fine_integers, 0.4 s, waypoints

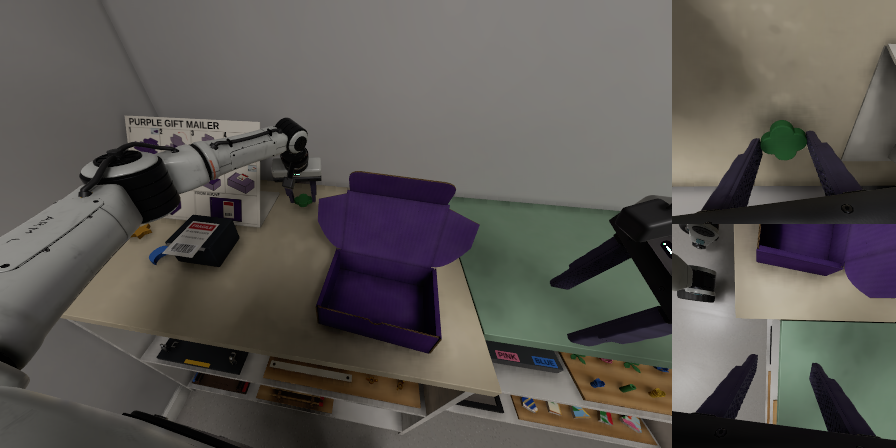R 395 -270 1022, 17 0 -98, 98 0 17, 70. L 709 284 901, 36 12 -92, -32 95 0, 60. Base. Head 15 42. Camera 151 22 1330, 72 19 -67, 26 -97 0
39506,-27010,102179,21335,21267,1870,7040,70935,28376,90070,-4432,27197,900,5981,0,0,0,2613,7318

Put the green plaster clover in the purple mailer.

39471,-27043,102202,21333,21265,1876,7040,67768,27310,97995,-4210,27303,830,5630,-13,-2,-1,2597,7320
